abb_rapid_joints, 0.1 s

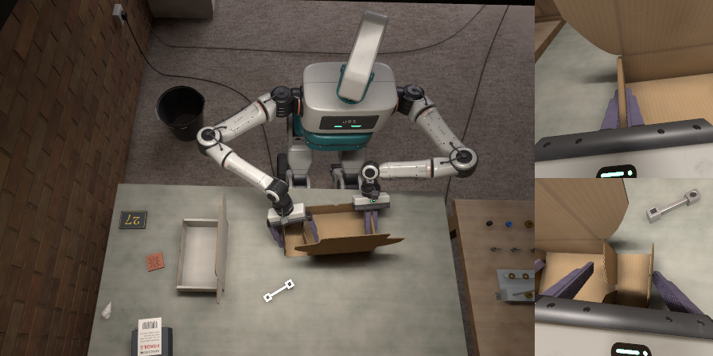R joints 97 60 -93 114 -98 60 -121, 529 -187 39, 45 31 -84, 5 -94 -33, 126. L joints 102 25 -110 125 -140 87 -67, 517 86 25, 79 5 -61, 8 -100 1, 9. Torso joints 203. Base. Camera 895 -317 1518, -39 1 -92, 2 100 1
T_ROB_R: MoveAbsJ [96.7,59.8,-93.0,113.8,-97.6,60.0,-121.1], vmax, fine, tool0;
T_ROB_R: g_MoveTo 126.4;
T_ROB_L: MoveAbsJ [101.7,25.1,-110.5,124.7,-140.5,87.4,-67.5], vmax, fine, tool0;
T_ROB_L: g_MoveTo 9.5;
Set_torso [203.4];
Set_base [0.0,0.0,0.0];

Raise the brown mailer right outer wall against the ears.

T_ROB_R: MoveAbsJ [98.0,58.3,-91.4,112.9,-95.4,61.5,-120.7], vmax, fine, tool0;
T_ROB_L: MoveAbsJ [100.5,23.5,-112.6,124.4,-144.8,89.5,-64.8], vmax, fine, tool0;
T_ROB_L: g_MoveTo 5.3;
Set_torso [202.6];
Set_base [0.1,0.1,0.0];
